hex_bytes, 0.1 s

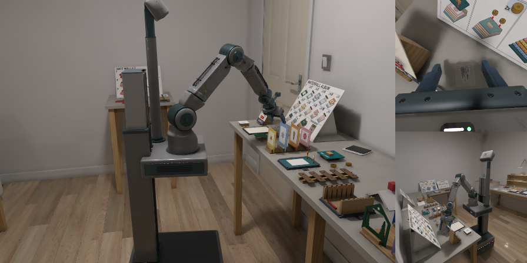R 462 517 1884, 45 76 46, 71 0 -71, 74. Base. Camera 564, -1 29 96, 100 3 0

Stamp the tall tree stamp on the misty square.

7AF82084C8128007EA7DA800800800
